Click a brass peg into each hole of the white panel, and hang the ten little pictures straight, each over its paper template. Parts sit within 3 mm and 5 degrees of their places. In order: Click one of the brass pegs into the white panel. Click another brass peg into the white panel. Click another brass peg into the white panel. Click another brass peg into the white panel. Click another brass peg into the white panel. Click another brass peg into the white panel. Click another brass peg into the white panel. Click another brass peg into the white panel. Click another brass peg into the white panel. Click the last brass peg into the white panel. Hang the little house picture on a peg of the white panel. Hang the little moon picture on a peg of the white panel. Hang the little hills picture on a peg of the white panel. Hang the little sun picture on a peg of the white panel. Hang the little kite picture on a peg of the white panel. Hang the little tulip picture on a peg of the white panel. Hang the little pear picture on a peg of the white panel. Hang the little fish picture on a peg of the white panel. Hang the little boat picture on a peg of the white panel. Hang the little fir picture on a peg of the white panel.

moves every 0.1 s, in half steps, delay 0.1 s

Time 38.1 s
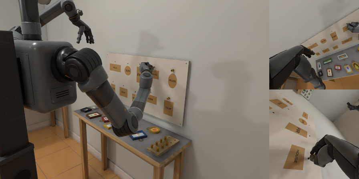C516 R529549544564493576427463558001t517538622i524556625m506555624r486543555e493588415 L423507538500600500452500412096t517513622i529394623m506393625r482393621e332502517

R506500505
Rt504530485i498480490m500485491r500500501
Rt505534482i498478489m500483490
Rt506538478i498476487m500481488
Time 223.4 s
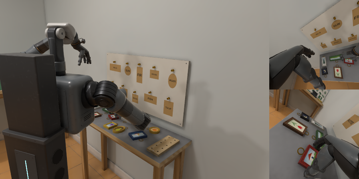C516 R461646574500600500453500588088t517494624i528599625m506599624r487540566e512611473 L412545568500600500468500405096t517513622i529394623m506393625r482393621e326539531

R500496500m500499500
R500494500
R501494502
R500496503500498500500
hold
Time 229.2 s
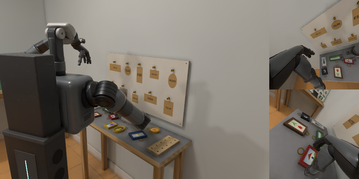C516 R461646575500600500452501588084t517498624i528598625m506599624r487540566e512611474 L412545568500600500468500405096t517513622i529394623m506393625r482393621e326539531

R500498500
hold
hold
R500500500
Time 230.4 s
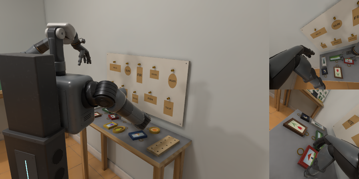C516 R461645574500600499452501588087t517495624i528599625m506599625r487540567e512610474 L412545568500600500468500405096t517513622i529394623m506393625r482393621e326539531

R498500501
hold
R500496500t500499500i500501500
R499482498
R498466497
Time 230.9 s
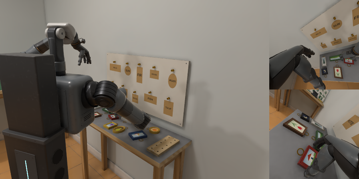C516 R461645575500600499452501588088t517495624i528599625m506599625r487540567e512610474 L412545568500600500468500405096t517513622i529394623m506393625r482393621e326539531

R491474491
R485494489
R489520491
R495534496
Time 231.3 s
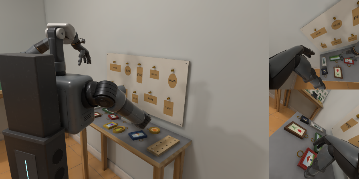C516 R459640573500600499452500588089t517494624i528600625m506599625r487540567e512610475 L412545568500600500468500405096t517513622i529394623m506393625r482393621e326539531

R500526500
hold
hold
hold
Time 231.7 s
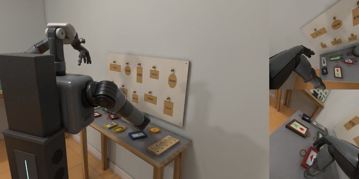C516 R459645573500600499452501588089t517494624i528600625m506599625r487540567e511611474 L412545568500600500468500405096t517513622i529394623m506393625r482393621e326539531

R500502500
R502506499502502499500
R502510499
R500512500
R499512498
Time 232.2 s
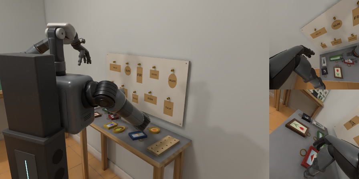C516 R459646573501600500453500588089t517494624i528600625m506599625r487540567e511612473 L412545568500600500468500405096t517513622i529394623m506393625r482393621e326539531

R499510498
R500510500501500502500
R500512500
R500510500
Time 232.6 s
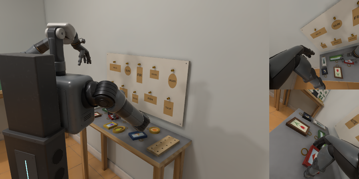C516 R459649573500600500453500588089t517494624i528600625m506599625r487540567e511613472 L412545568500600500468500405096t517513622i529394623m506393625r482393621e326539531

R500506500
hold
Rm500501500
hold
Rt500502500i500498500m500498500
Rt500505500i500495500m500495500
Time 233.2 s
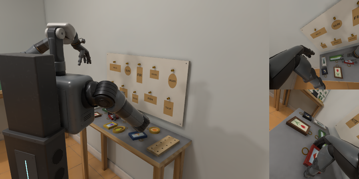C516 R459650573500600501453499588088t517494624i528599625m506599624r487540567e511613472 L412545568500600500468500405096t517513622i529394623m506393625r482393621e326539531

Rt500505500
Rt500504500i500496500m500494501
Rt500504500i500496500m500494501
Rt500505500i500496500
Rt500499500i500501500m500495500
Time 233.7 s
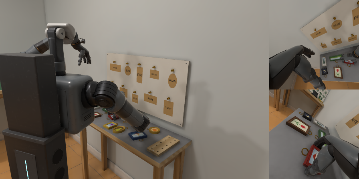C516 R459650573500600501453499588078t517500624i528594625m506595625r487540567e511613472 L412545568501600500468500405096t517513622i529394623m506393625r482393621e326539531

Rt500499500m500495500
Rt500509501i500496501m500497500r500500499
Rt501520501i499490501m500493500r500500497
R500500500t501528499i499486500m500489499
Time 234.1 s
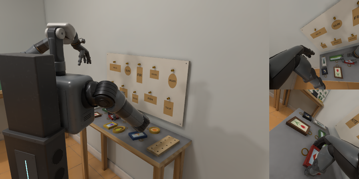C516 R459650573500600501453499588078t517500624i528594625m506594624r487540567e511613472 L412545568501600500468500405096t517513622i529394623m506393625r482393621e326539531

R500486500m500488499r500500497
R500466500t502525499r500500497
R502450499502504499500r500500497
R502446496504510495500r500500497
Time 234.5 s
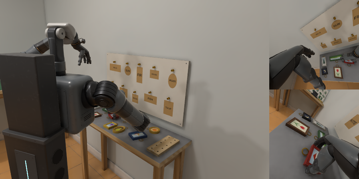C516 R459648573500600501453499588074t516503624i528593625m506594624r487540563e511612473 L412545568500600500468500405096t517513622i529394623m506393625r482393621e326539531

R507452492507518492500
R509458489511526492500r500500497
R511464487515532489500
R511466487515534489500
